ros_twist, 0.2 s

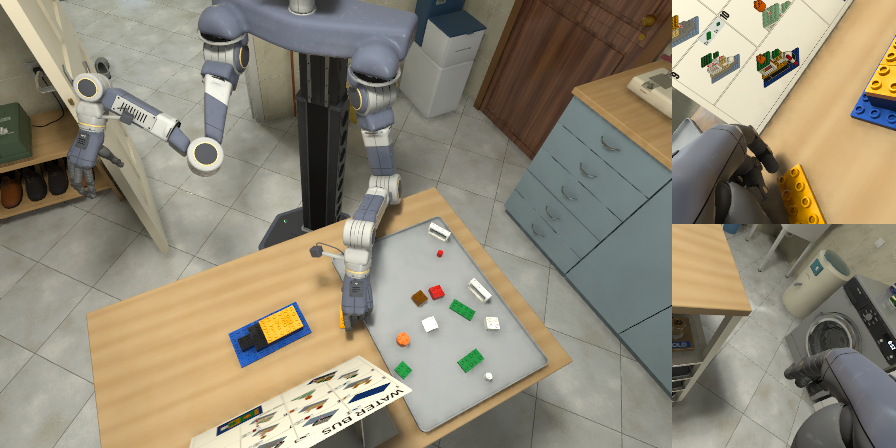R 471 -400 1041, 0 0 -100, 100 0 0, 96, tips 15 -12 123, 21 106 124, 4 106 125, -13 107 122, -28 104 102. L 522 327 882, 0 0 -100, -94 -35 1, 34, tips 15 -13 110, 15 -81 110, 6 -44 74, -10 -40 66, -21 -39 60. Base. Camera 912 404 1845, -55 -18 -82, -36 93 4

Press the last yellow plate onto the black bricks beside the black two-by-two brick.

right_twist: {linear: {x: 0.000, y: 0.000, z: 0.000}, angular: {x: 0.00, y: 0.00, z: 0.00}}
right_gripper: {position: 0.096}
right_thumb: {thumb_x: 0.000, thumb_y: 0.000, thumb_z: 0.000}
right_index: {index_x: 0.000, index_y: 0.000, index_z: 0.000}
right_middle: {middle_x: 0.000, middle_y: 0.000, middle_z: 0.000}
right_ring: {ring_x: 0.000, ring_y: 0.000, ring_z: 0.000}
right_little: {little_x: 0.000, little_y: 0.000, little_z: 0.000}
left_twist: {linear: {x: 0.005, y: -0.010, z: -0.073}, angular: {x: 0.00, y: -0.02, z: -0.11}}
left_gripper: {position: 0.034}
left_thumb: {thumb_x: 0.000, thumb_y: 0.000, thumb_z: 0.000}
left_index: {index_x: 0.000, index_y: 0.000, index_z: 0.000}
left_middle: {middle_x: 0.000, middle_y: 0.000, middle_z: 0.000}
left_ring: {ring_x: 0.000, ring_y: 0.000, ring_z: 0.000}
left_little: {little_x: 0.000, little_y: 0.000, little_z: 0.000}
cmd_vel: {linear: {x: 0.000, y: 0.000}, angular: {z: 0.00}}
